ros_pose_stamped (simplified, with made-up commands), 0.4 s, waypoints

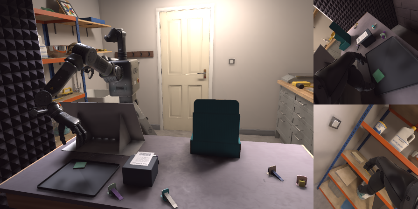R 425 -298 1204, 41 11 -91, 87 24 42, 57, tips 15 10 124, 24 83 126, 7 83 125, -10 40 67, -21 39 59. L 37 747 1031, -5 -4 -100, 100 -4 -5, 70, tips 15 -4 124, 24 -89 125, 7 -89 125, -10 -41 66, -21 -39 60. Base. Camera -455 1595 1414, 12 -96 -24, -99 -12 -4
right_pose: {position: {x: 0.4247, y: -0.2979, z: 1.2041}, orientation: {x: 0.592, y: 0.776, z: 0.171, w: 0.132}}
right_gripper: {position: 0.0573}
right_thumb: {thumb_x: 0.0150, thumb_y: 0.0104, thumb_z: 0.1244}
right_index: {index_x: 0.0238, index_y: 0.0827, index_z: 0.1257}
right_middle: {middle_x: 0.0068, middle_y: 0.0826, middle_z: 0.1254}
right_ring: {ring_x: -0.0098, ring_y: 0.0398, ring_z: 0.0665}
right_little: {little_x: -0.0215, little_y: 0.0393, little_z: 0.0595}
left_pose: {position: {x: 0.0366, y: 0.7466, z: 1.0306}, orientation: {x: -0.721, y: -0.692, z: 0.033, w: 0.005}}
left_gripper: {position: 0.0696}
left_thumb: {thumb_x: 0.0148, thumb_y: -0.0044, thumb_z: 0.1243}
left_index: {index_x: 0.0237, index_y: -0.0888, index_z: 0.1254}
left_middle: {middle_x: 0.0066, middle_y: -0.0892, middle_z: 0.1252}
left_ring: {ring_x: -0.0098, ring_y: -0.0407, ring_z: 0.0656}
left_little: {little_x: -0.0214, little_y: -0.0389, little_z: 0.0598}
base: {forward: 0.0000, left: 0.0000, turn_left: 0.000}

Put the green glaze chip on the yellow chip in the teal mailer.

right_gripper: {position: 0.0576}
right_thumb: {thumb_x: 0.0150, thumb_y: 0.0102, thumb_z: 0.1244}
right_index: {index_x: 0.0238, index_y: 0.0829, index_z: 0.1257}
right_middle: {middle_x: 0.0068, middle_y: 0.0827, middle_z: 0.1254}
right_little: {little_x: -0.0210, little_y: 0.0393, little_z: 0.0587}
left_pose: {position: {x: 0.0221, y: 0.7386, z: 0.9603}, orientation: {x: -0.635, y: -0.772, z: 0.008, w: 0.005}}
left_gripper: {position: 0.0700}
left_thumb: {thumb_x: 0.0149, thumb_y: -0.0041, thumb_z: 0.1243}
left_index: {index_x: 0.0237, index_y: -0.0890, index_z: 0.1253}
left_middle: {middle_x: 0.0066, middle_y: -0.0894, middle_z: 0.1252}
left_little: {little_x: -0.0212, little_y: -0.0389, little_z: 0.0599}
base: {forward: -0.0002, left: 0.0000, turn_left: 0.000}
